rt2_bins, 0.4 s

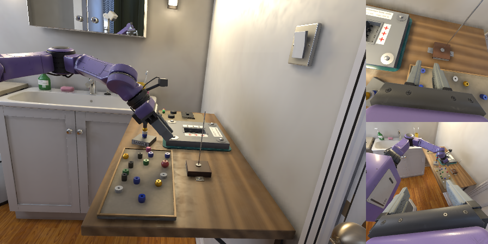R 366 -84 1277, -6 86 -50, 95 21 25, 94. L 575 482 955, 62 26 -74, 38 -92 0, 30. Camera 820 -150 1216, -29 91 -31, 94 33 9

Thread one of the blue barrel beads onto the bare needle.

0 128 128 128 128 128 128 0 129 130 117 128 127 129 173
